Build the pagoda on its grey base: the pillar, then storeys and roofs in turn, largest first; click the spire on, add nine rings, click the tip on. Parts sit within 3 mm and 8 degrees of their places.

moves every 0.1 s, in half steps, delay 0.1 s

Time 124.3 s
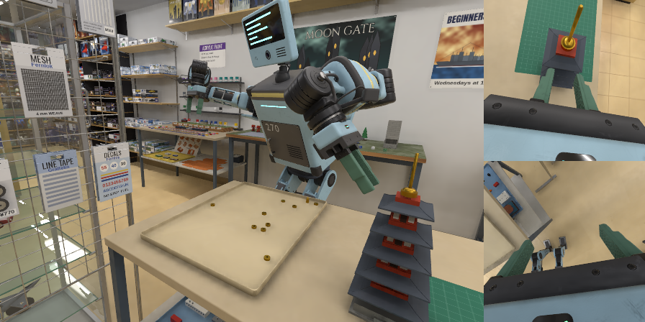C514 R441521555485598489442500581110e444494634 L558542353550576459437500422034e591495422

L433566541500508500500e463514501
L433564541502508501500e459516503
L433564541502508501500
L433564541500508500500
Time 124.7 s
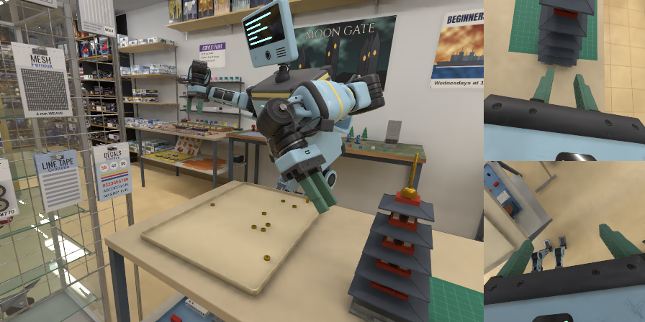C514 R441521555485598489442500581110e444494634 L543556362547577457433500426034e582499423

L436566541500510500500
L434564539500510500500
L438566537500508500500
L444568534500508500500
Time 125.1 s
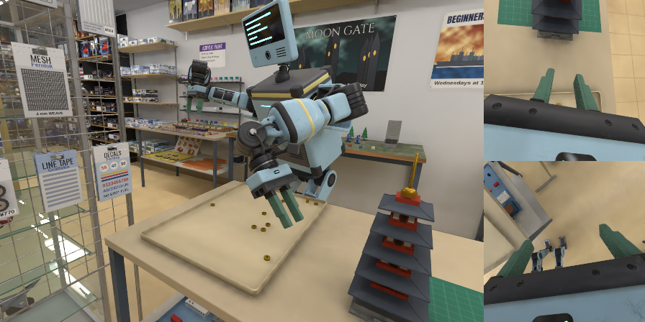C514 R441521555485598489442500581110e444494634 L529571371545576453428500431034e571506425

L459562526
L476552514502504501500e473524511
L491536505e486512507
L499516502499502502500
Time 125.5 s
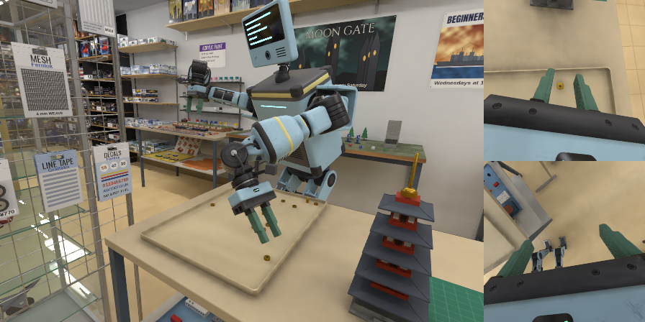C514 R441521555485598489442500581110e444494634 L521583376543577452425500433034e564511427

hold
L500500500500500500500
hold
hold
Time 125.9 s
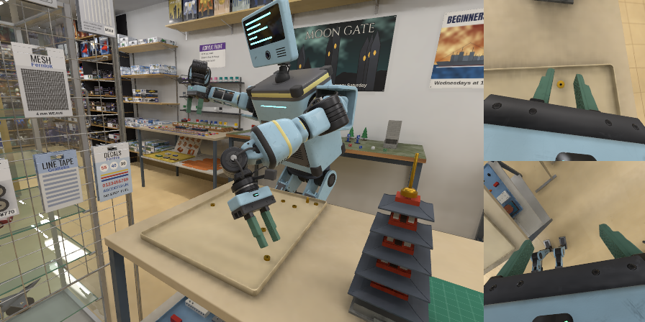C514 R441521555485598489442500581110e444494634 L521585376542577452425500434034e564512427

L500518500500500500493
L498538499
L498544499
L500538500
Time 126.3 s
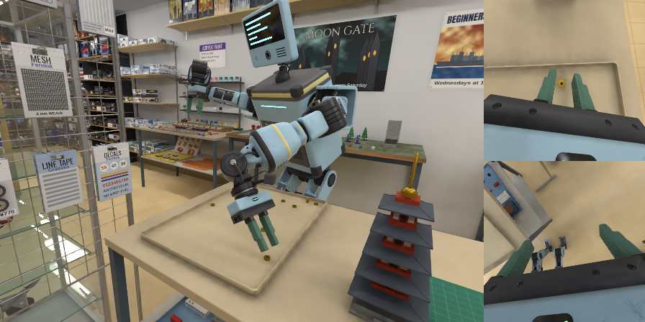C514 R441521555485598489442500581110e444494634 L521590376543577452425500434027e563516428

L499522502
L500508500
L500500500
hold
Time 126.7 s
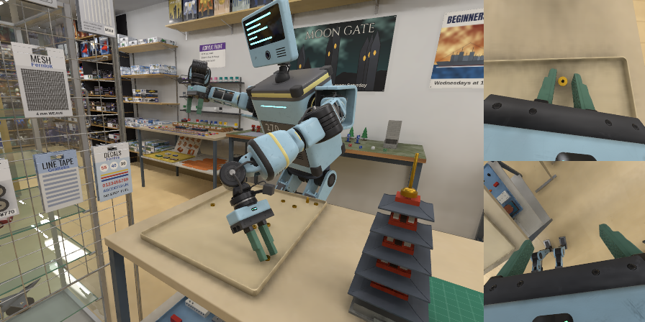C514 R441521555485598489442500581110e444494634 L521594376542577452425500434027e562518429

L500500500500500500473
hold
hold
hold
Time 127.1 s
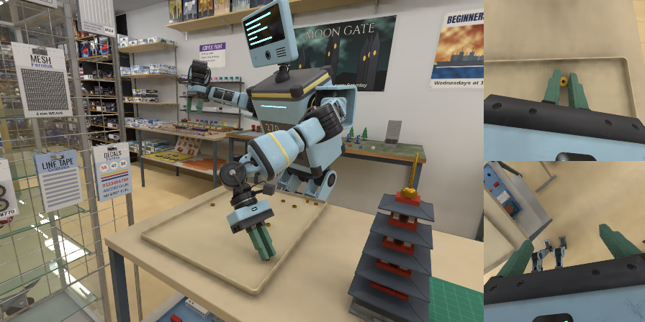C514 R441521555485598489442500581110e444494634 L521594376542577452425500434014e562518429

L500496500
L501478498
L505454497
L516432490501498498500
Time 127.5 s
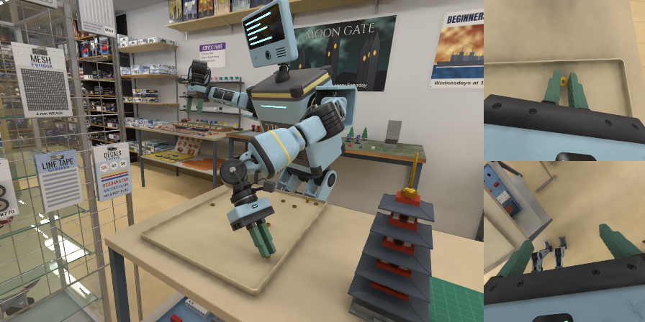C514 R441521555485598489442500581110e444494634 L521589376542577452425500434014e564515428

L531418481501496498500e538448485
L544414474500494500500e545446483
L551414469500492500500
L552416468500492500500
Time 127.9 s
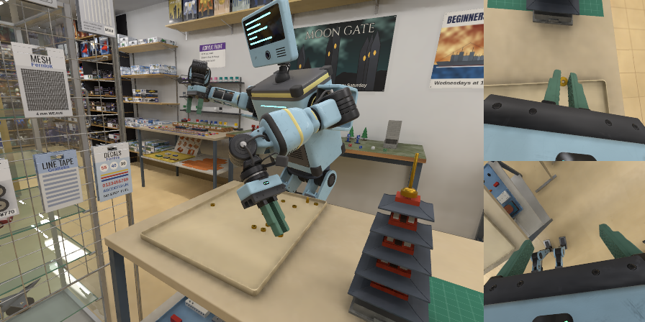C514 R441521555485598489442500581110e444494634 L530571370544577453428500431014e573504424

L553414466500492500500
L555414467501492498500
L555414467501492498500
Re500502500 L553416466500494500500e534462499
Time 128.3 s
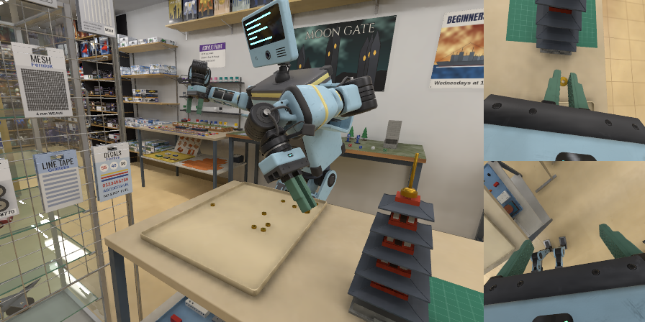C514 R441521555485598489442500581110e444494634 L542552363547577457432500427014e583497423

L553414466500494500500
L552414468500492500500
L552414468500492500500
L553416466498492499500
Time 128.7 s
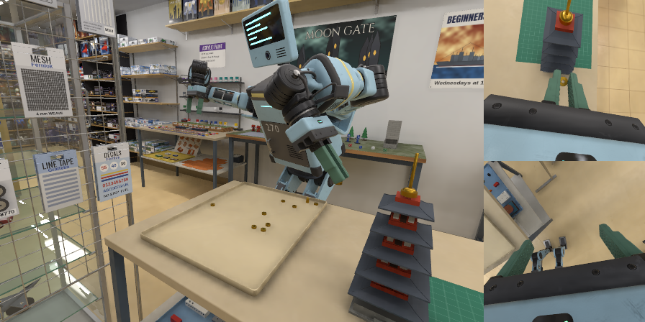C514 R441521555485598489442500581110e444495634 L553533356549577459436500423014e589490423

L553416466498492499500
L556422466498494499500
L556436466500494500500
L548470470500494500500
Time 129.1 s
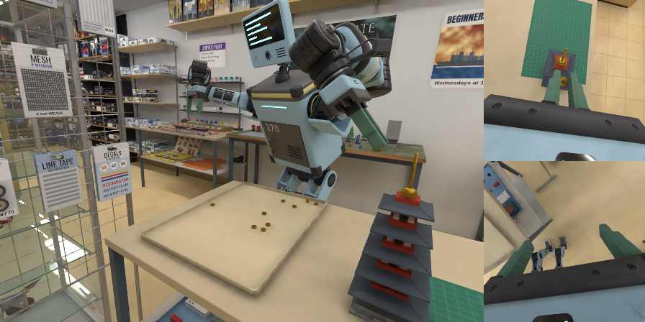C514 R441521555485598489442500581110e444495634 L566516348551577462440500420014e590485425

L536502475498496499500e501500498
L520512485e504500498
hold
hold
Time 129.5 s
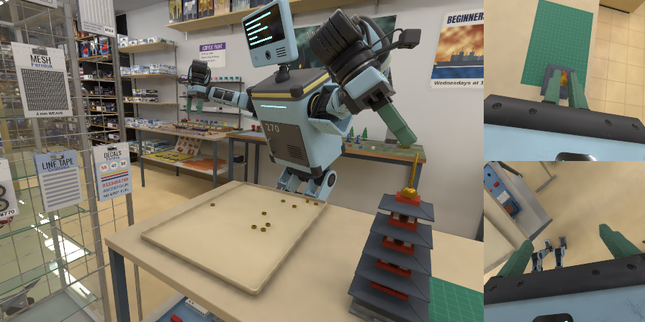C514 R441521555485598489442500581110e444494634 L571516345552576462441500419014e591485425

hold
L507500495
L516502490
L520502488
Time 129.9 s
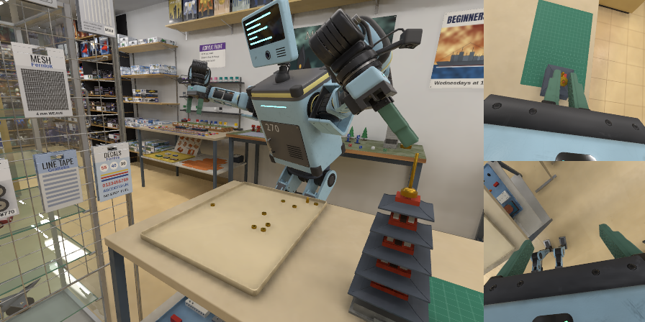C514 R441521555485598489442500581110e444494634 L572517344552576462441500419014e591485424

L517500488
L511502493
L503506497
hold
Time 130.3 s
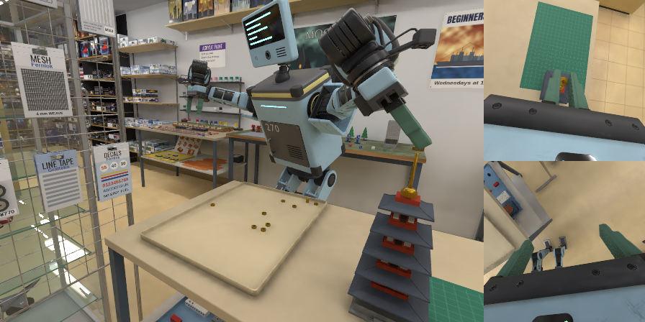C514 R441521555485598489442500581110e444494634 L575517342552576462441500419014e592486424

hold
L499500502
hold
hold
hold
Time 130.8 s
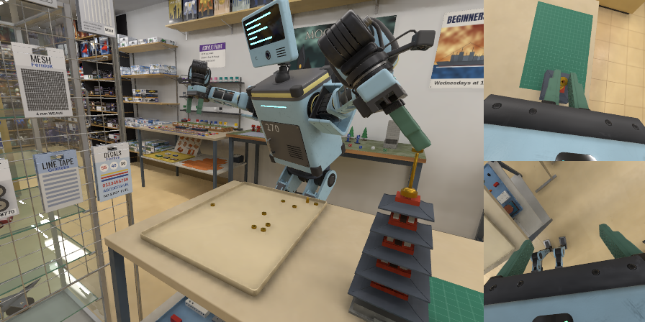C514 R441521555485598489442500581110e444494634 L574517342552576462441500419014e592486424

L503502500
L503506500
L500508500
L500510500
L500510500
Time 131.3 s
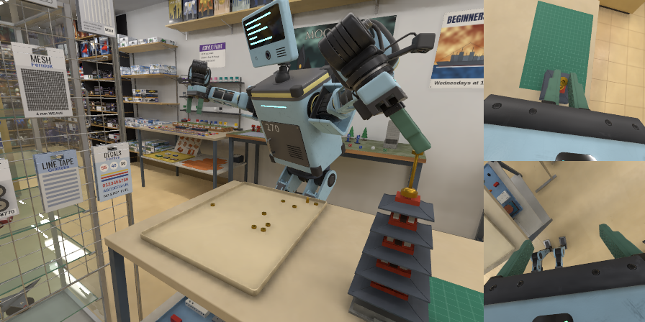C514 R441521555485598489442500581110e444494634 L575519342552576462441500419014e593487424

L500510500
L500510500
L500510500
L500510500
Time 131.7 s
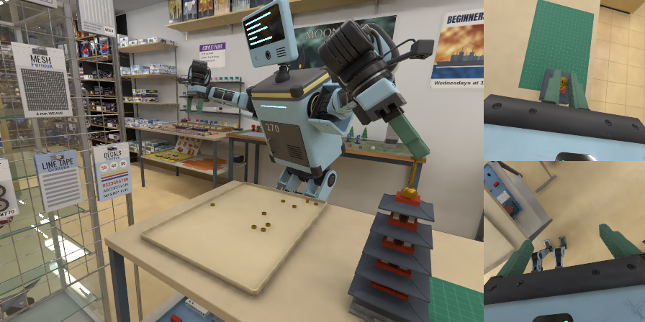C514 R441521555485598489442500581110e444494634 L575521342552576462441500419014e593488424

L499510502
L500510500
L500510500
L500510500
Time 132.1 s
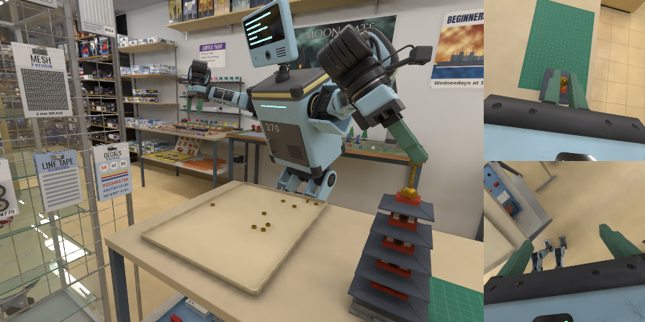C514 R441521555485598489442500581110e444494634 L575523342552576462441500419014e594488423

L500512500
L500512500
L500510500
L500510500
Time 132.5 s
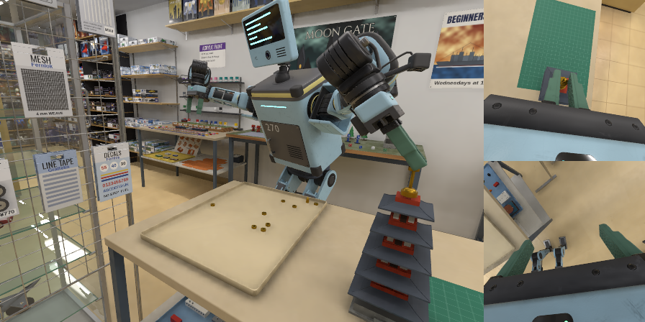C514 R441521555485598489442500581110e444494634 L575526342552576462441500419014e594489423

L500510500
L500510500
L500510500
L500510500
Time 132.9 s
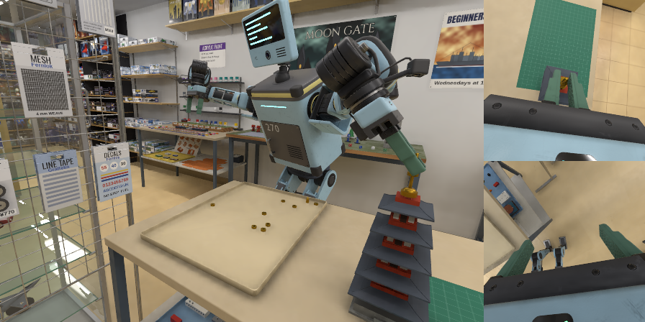C514 R441521555485598489442500581110e444494634 L575528342552576462441500419014e595490423

L500510500
L500510500
L499510502
L499510502
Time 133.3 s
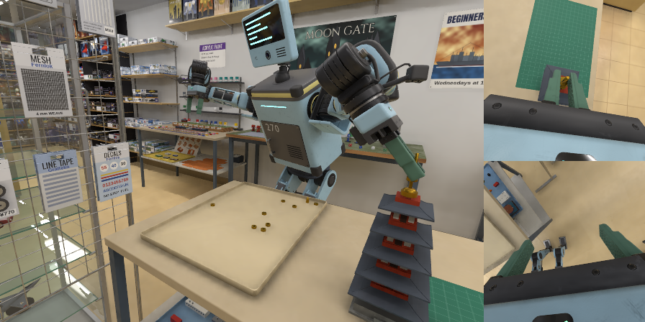C514 R441521555485598489442500581110e444494634 L575530342552576462441500419014e595491423

L500510500
L500510500
L500512500
L500510500
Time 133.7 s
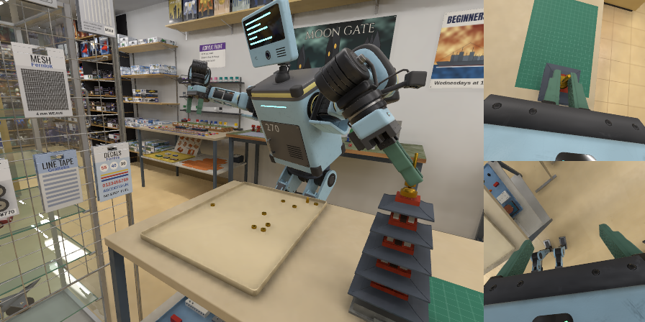C514 R441521555485598489442500581110e444494634 L574533342552576462441500419014e596492423

L500506500
hold
hold
L501504498500500500513
hold
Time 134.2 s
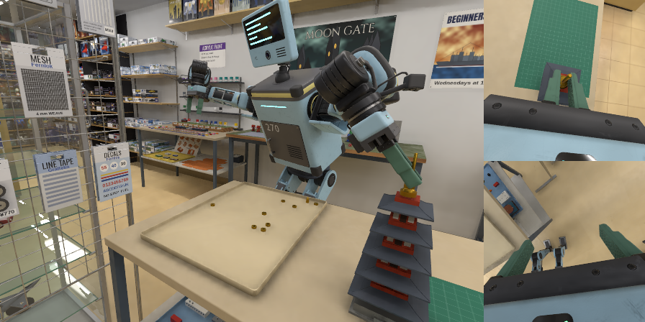C514 R441521555485598489442500581110e444494634 L574533342552576462441500419014e596493423

hold
hold
L492492506
L482478516
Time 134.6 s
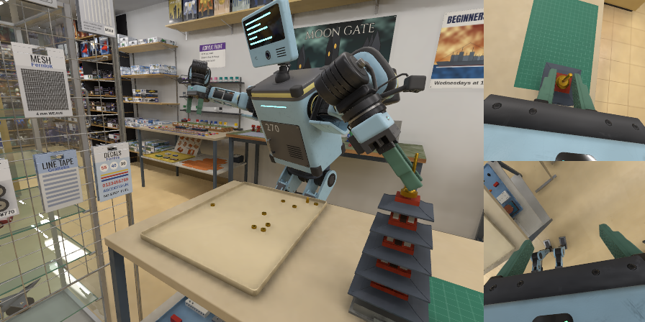C514 R441521555485598489442500581110e444494634 L574533342552576462442500419027e596492423

L463480532e493482502
L448498551e493482502
L443520564502498501500
L442540568
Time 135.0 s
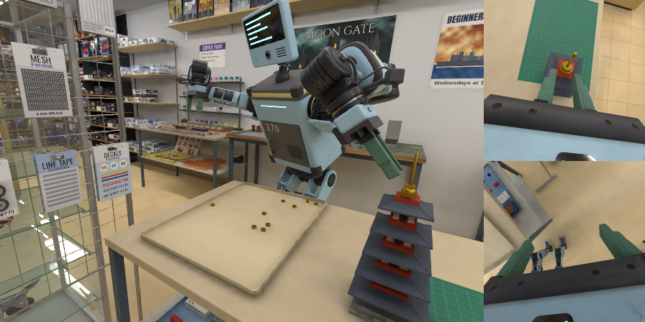C514 R441521555485598489442500581110e444494634 L566531351552576462441500419027e595490423

L443552570501498498500
L443554570501498498500
L443552570
L443552570502498501500e473508501
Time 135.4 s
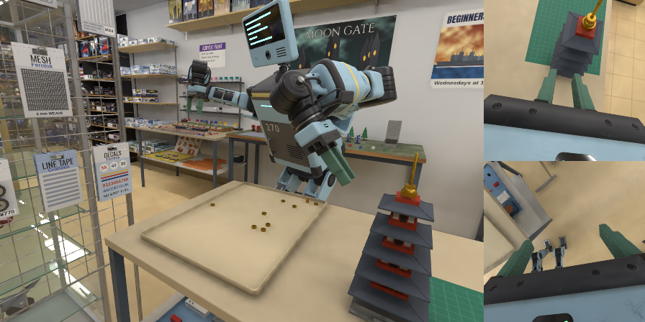C514 R441521555485598489442500581110e444494634 L553542366553576463443500418027e592493423

L443554570
L442554571500498500500
L442554571
L442552568
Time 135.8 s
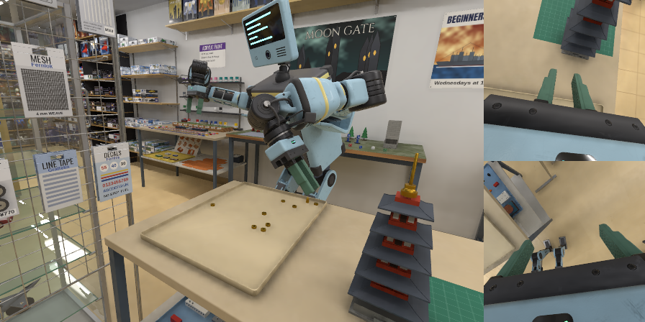C514 R441521555485598489442500581110e444494634 L540554382553576463443500418027e583496423

L443552570502498501500e444518508
L443552570e441518512
L443552570e442522514
L443554570500498500500
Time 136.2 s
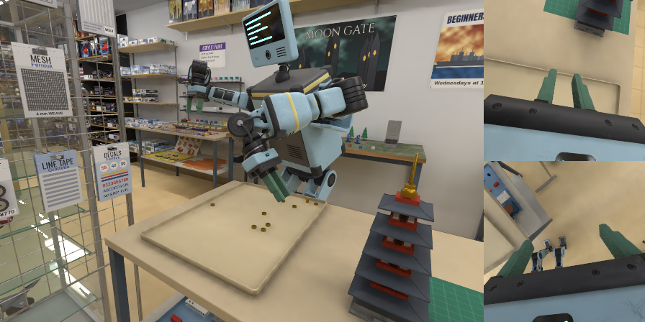C514 R441522555485598489442500581110e444494634 L528566397553577464444500417027e571501425

L445554564
L452558559
L462556546
L477552528
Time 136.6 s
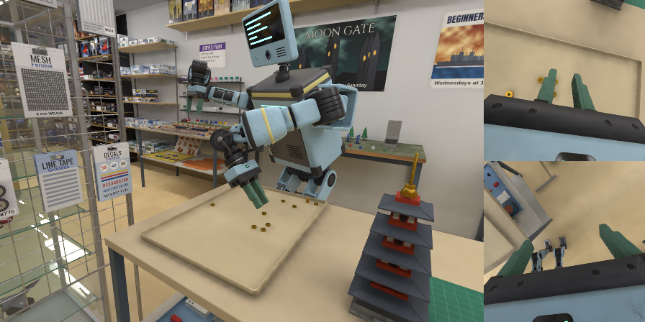C514 R441521555485598489442500581110e444494634 L517578411554577465445500417027e559509430

L491536511
L497516503
hold
hold
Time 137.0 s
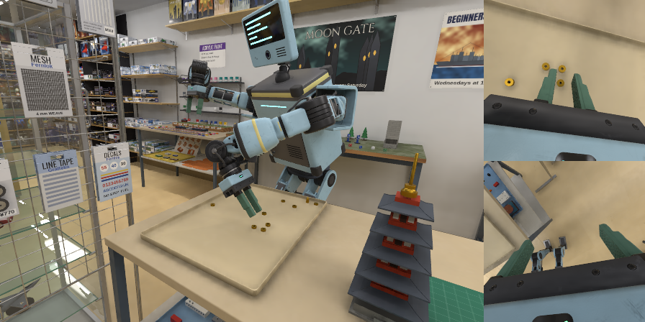C514 R441521555485598489442500581110e444494634 L515584414554577465445500416027e557512431

L501518498
L503538497e493514505
L504546498
L503540500
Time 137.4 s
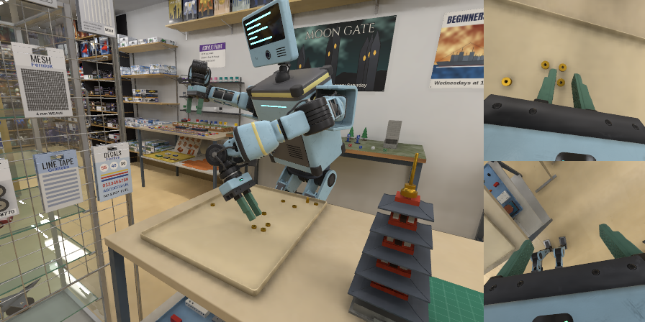C514 R441521555485598489442500581110e444494634 L515589413553577465445500417027e556514432

L500524500
L500508500
L500500500
hold
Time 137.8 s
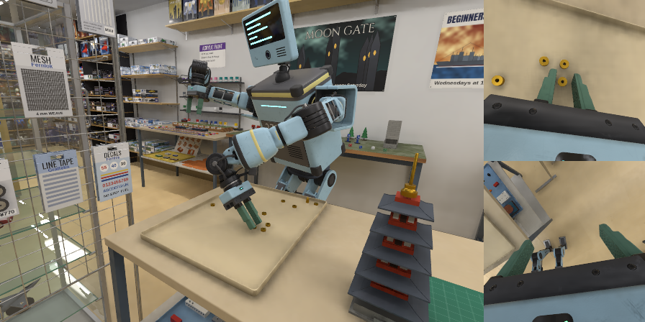C514 R441521555485598489442500581110e444494634 L515594413553577465445500417027e555516432

L500500500500500500473
hold
hold
hold
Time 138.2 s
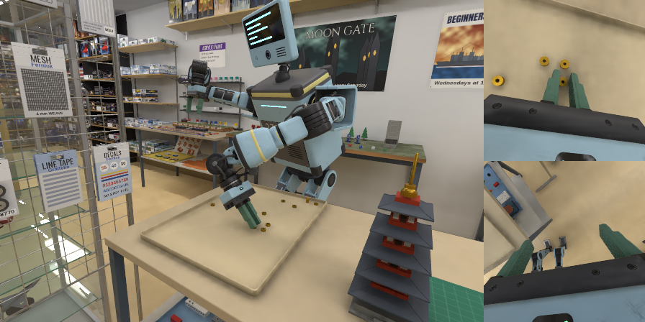C514 R441521555485598489442500581110e444494634 L515594413553577465445500417013e555516432

L500496500
L501478498
L505456494
L515438481
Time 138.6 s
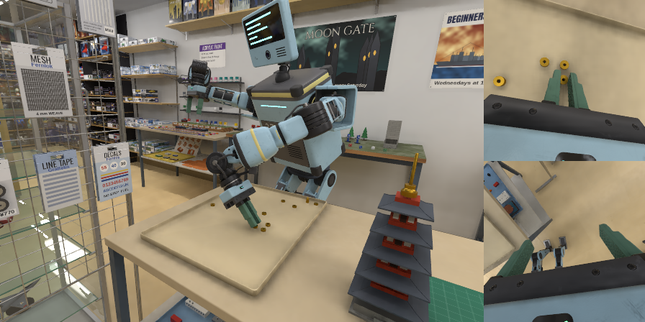C514 R441521555485598489442500581110e444494634 L515590413553577465445500417014e557514431

L528428466
L539426452e550454476
L547430443e553452479
L549430440
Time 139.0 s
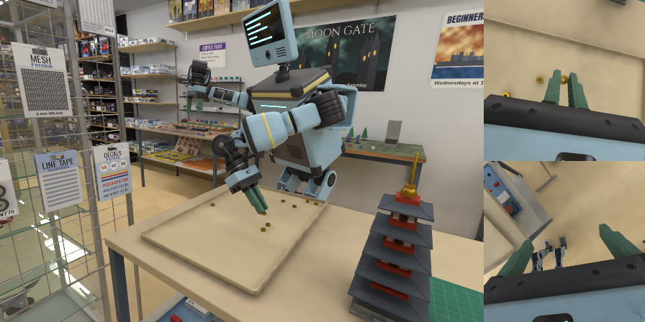C514 R441522555485598489442500581110e444495634 L522575405553577465445500417014e567504426

L548430438500502500500
L551432438
L549432440
L549432440
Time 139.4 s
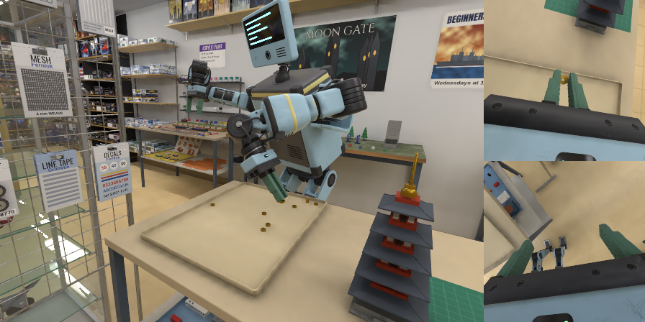C514 R441521555485598489442500581110e444494634 L533560391553577464444500417014e580497423

L549432440e545472498
L548430438500502500500e540472499
L548430438e536476501
L549432440e530478501
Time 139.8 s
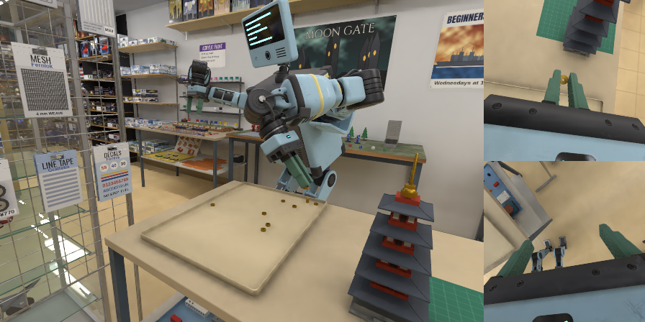C514 R441521555485598489442500581110e444494634 L544544378552577464443500418014e588491423

L549434440e527478504
L548430438
L549432440498502499500
L549432440
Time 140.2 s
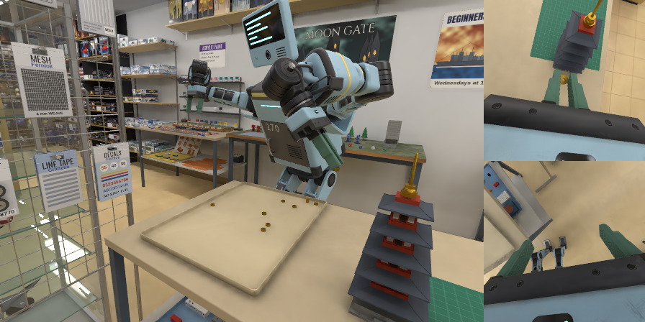C514 R441521555485598489442500581110e444494634 L554529364552577464443500418014e593487424

L549434440
L549440440500502500500
L549454440
L541484453
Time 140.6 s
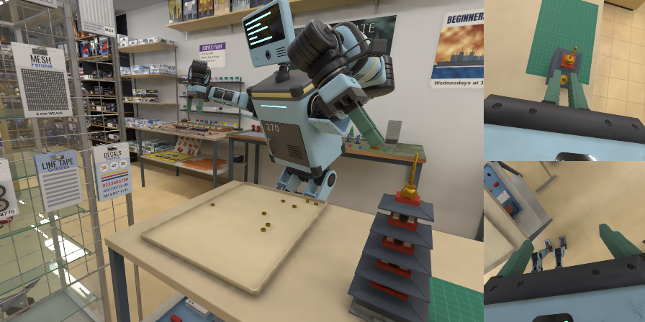C514 R441521555485598489442500581110e444494634 L566516351552577464442501418014e591484425

L530512470
L517516483
L505506494
hold
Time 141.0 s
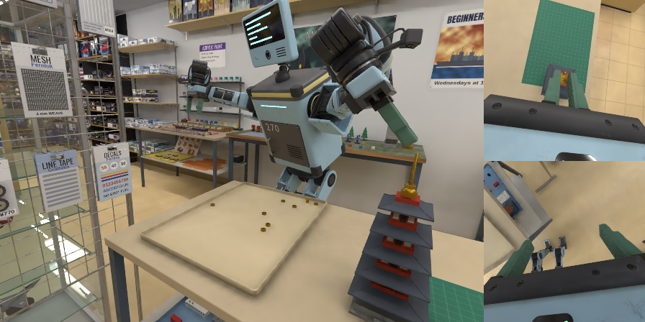C514 R441521555485598489442500581110e444494634 L571517345552577463442500418014e591486424

hold
L509500492
L518502484
L514504489
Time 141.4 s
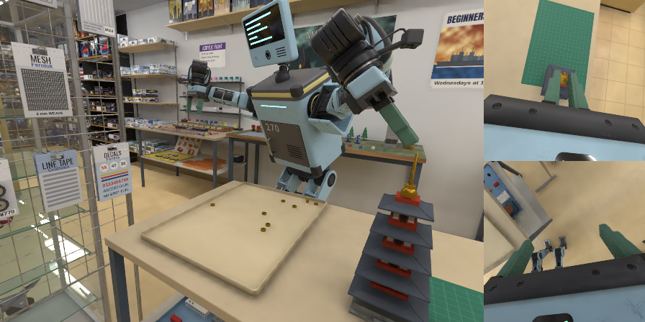C514 R441521555485598489442500581110e444494634 L573516344552577463442500418014e591486424

L505504497
hold
L500502500
hold
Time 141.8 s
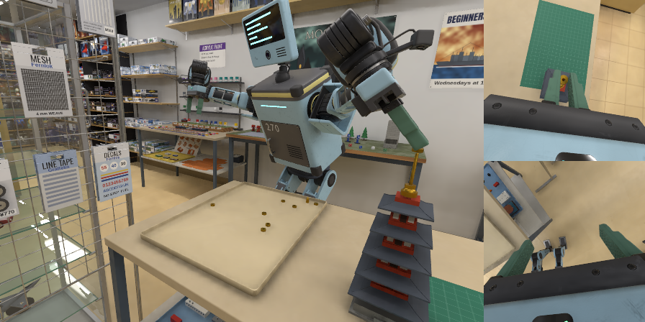C514 R441521555485598489442500581110e444494634 L574517343552577463442500418014e592487424

hold
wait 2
L501502498
L501504498
L500508500e503496503
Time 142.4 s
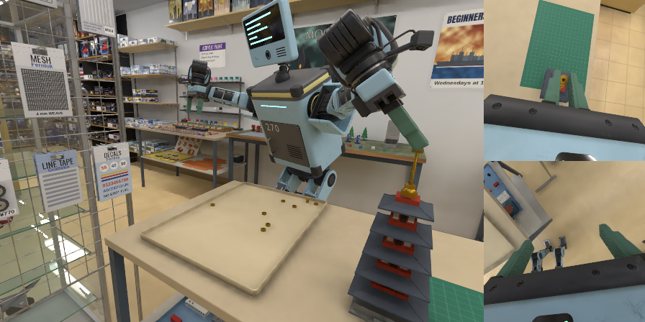C514 R441521555485598489442500581110e444494634 L574518343552577463442500418014e592487424

L500510500
L500510500
L500512500
L500512500
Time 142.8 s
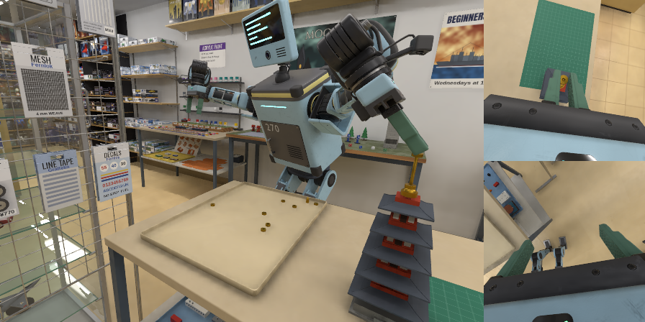C514 R441521555485598489442500581110e444494634 L574520343552577463442500418014e592487424

L500510500
L500510500
L500512500
L500512500
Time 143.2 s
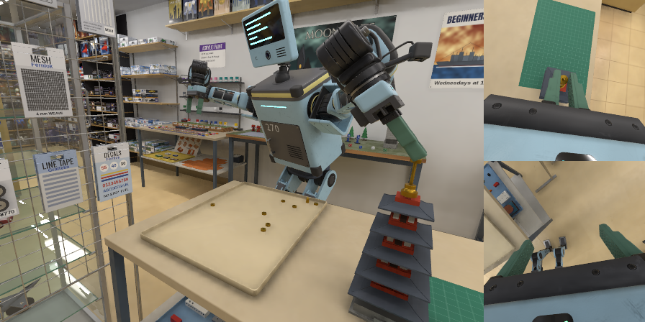C514 R441521555485598489442500581110e444494634 L574522343552577463442500418014e593488424

L500512500
L500510500
L500510500
L498512499
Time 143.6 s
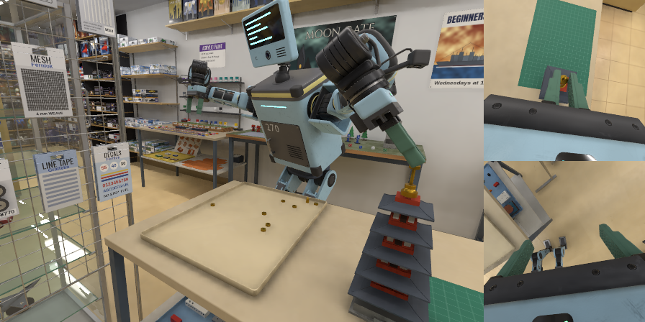C514 R441521555485598489442500581110e444494634 L574525343552577463442500418014e593489423

L498512499
L500510500
L500510500
L500512500
